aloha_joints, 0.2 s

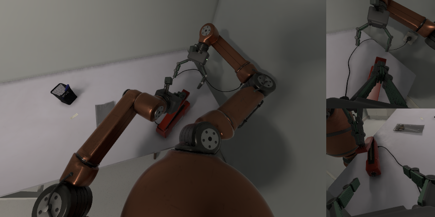R joints -55 55 69 84 -55 113 -107, 150 -619 131, 26 64 -72, 93 -37 0, 138. L joints 109 -13 -62 78 -90 46 -7, 158 -490 183, -37 -72 -59, -89 46 0, 0. Torso joints 203. Camera 166 -68 733, 11 -51 -85, -98 -20 0
[1.900, -0.228, -1.083, 1.368, -1.566, 0.802, -0.124, 0.00, -0.965, 0.964, 1.212, 1.470, -0.959, 1.968, -1.875, 1.00, 0.203]

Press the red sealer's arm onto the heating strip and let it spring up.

[1.845, -0.290, -1.160, 1.308, -1.600, 0.739, -0.157, 0.00, -0.965, 0.964, 1.211, 1.469, -0.958, 1.969, -1.876, 1.00, 0.203]
